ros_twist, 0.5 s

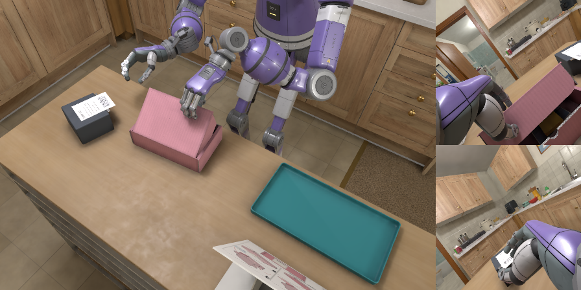R 527 -214 135, 91 26 -32, 34 -92 20, 30, tips 15 24 124, 21 69 125, 4 70 125, -12 71 121. L 531 23 136, 30 -3 -95, -95 8 -30, 35, tips 14 -23 124, 21 -72 125, 4 -74 125, -12 -70 121. Base. Camera 1065 487 864, -50 -36 -79, -58 82 0

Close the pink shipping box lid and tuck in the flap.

right_twist: {linear: {x: 0.023, y: -0.018, z: 0.028}, angular: {x: -0.65, y: 0.21, z: 0.09}}
right_gripper: {position: 0.031}
right_thumb: {thumb_x: 0.000, thumb_y: 0.000, thumb_z: 0.000}
right_index: {index_x: 0.000, index_y: 0.000, index_z: 0.000}
right_middle: {middle_x: 0.000, middle_y: 0.000, middle_z: 0.000}
right_ring: {ring_x: 0.000, ring_y: 0.000, ring_z: 0.000}
left_twist: {linear: {x: -0.012, y: -0.003, z: -0.030}, angular: {x: -0.03, y: -0.40, z: 0.00}}
left_gripper: {position: 0.017}
left_thumb: {thumb_x: 0.001, thumb_y: -0.005, thumb_z: 0.000}
left_index: {index_x: 0.000, index_y: 0.004, index_z: 0.001}
left_middle: {middle_x: 0.000, middle_y: 0.002, middle_z: 0.000}
left_ring: {ring_x: 0.000, ring_y: 0.004, ring_z: 0.000}
cmd_vel: {linear: {x: 0.000, y: 0.000}, angular: {z: 0.000}}
